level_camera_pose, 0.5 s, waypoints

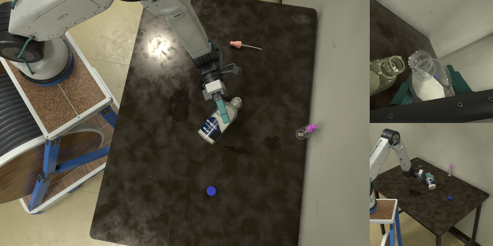R 131 955 254, 32 17 -93, -24 -94 -25, 59. Camera 1049, 0 97 25, 100 0 0
R533739314532517407476406475059

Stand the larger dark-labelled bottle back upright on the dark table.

R520731298543539418447437443055
